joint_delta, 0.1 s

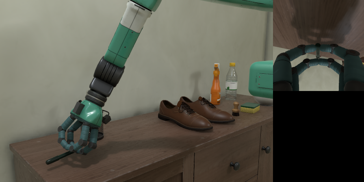R joints -37 69 83 -102 -22 -47, 517 458 34, 7 51 -86, -97 -16 -17, 6, tips 19 -12 131, 18 10 131, -18 6 130, -18 -6 130. Torso joints 905. Camera -152 763 329, 76 -62 -17, -64 -77 -1

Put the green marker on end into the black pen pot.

R490465528439556476494t500503498i500494497m500496497r500504498
